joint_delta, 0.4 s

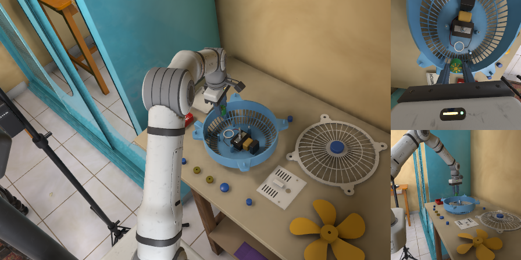R joints -29 40 87 0 52 105, 590 293 133, 1 1 -100, -97 -24 -1, 29. Torso joints 521. Camera 20 -334 1095, 36 51 -78, 68 -72 -16

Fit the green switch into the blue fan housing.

R519494554500451617471
